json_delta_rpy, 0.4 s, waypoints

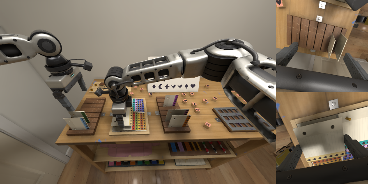R 388 59 64, 5 0 -100, 100 -1 5, 99. L 417 243 158, 0 0 -100, -100 1 0, 110. Base. Head -2 40. Camera 125 -3 430, 76 -3 -65, -3 -100 0

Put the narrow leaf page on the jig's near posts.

{"right": {"position": {"x": -1.5, "y": 2.1, "z": -13.7}, "rotation": {"roll": 0.1, "pitch": 2.5, "yaw": 0.0}, "grip": 0.85}, "left": {"position": {"x": -0.1, "y": 0.0, "z": 0.1}}}
